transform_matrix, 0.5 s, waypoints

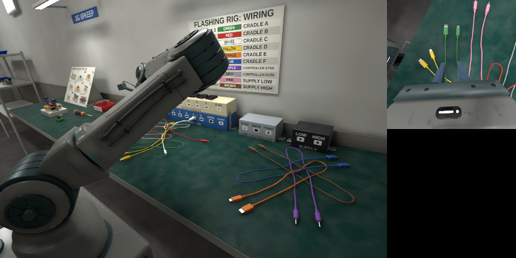R 429 264 82, -23 35 -91, 82 57 1, 29. Base. Camera 22 -413 382, 68 61 -40, 64 -77 -9
matrix: -0.518 0.825 -0.226 0.429 0.747 0.565 0.350 0.264 0.417 0.013 -0.909 0.082; gripper: 0.029
base: 0.000 0.000 0.000

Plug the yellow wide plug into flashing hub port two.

matrix: -0.857 0.337 -0.390 0.363 0.304 0.941 0.146 0.225 0.417 0.006 -0.909 0.070
